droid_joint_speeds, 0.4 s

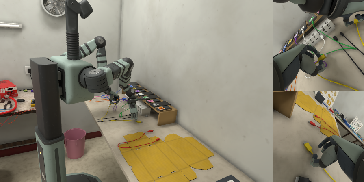R joints 104 -18 26 80 63 -41 120, 437 -142 22, 12 -9 -99, -57 -82 1, 15, tips 14 20 91, 14 59 92, 5 36 63, -8 34 55. L joints 124 -4 28 132 27 42 22, 401 67 73, -2 -13 -99, -100 8 1, 2, tips 16 -28 90, 19 -48 92, 5 -38 53, -9 -36 47. Torso joints 751. Base. Camera -372 -959 647, 66 68 -33, 73 -68 8

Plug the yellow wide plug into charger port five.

[-0.01, -0.01, -0.01, -0.02, 0.00, 0.00, 0.00, 0.82, 0.000, 0.000, 0.000, 0.000, 0.000, 0.000, 0.000, 0.000, 0.000, 0.000, 0.000, 0.000, 0.00, 0.00, 0.00, 0.00, 0.00, 0.00, 0.00, 1.00, 0.000, 0.000, 0.000, 0.000, 0.000, 0.000, 0.000, 0.000, 0.000, 0.000, 0.000, 0.000, 0.000, 0.000, 0.000, 0.000]
